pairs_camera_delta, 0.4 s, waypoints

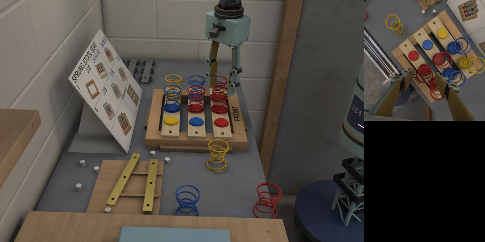R 137 -125 1237, -2 84 55, -69 -41 60, 75. Base. Camera 1575, 2 -84 -55

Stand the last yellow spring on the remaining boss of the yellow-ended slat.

position x=-5 y=+5 z=-55 rotation rx=+0.2 ry=-0.1 rz=+0.1 | base forward=+0 left=+0 turn_left=+0.0
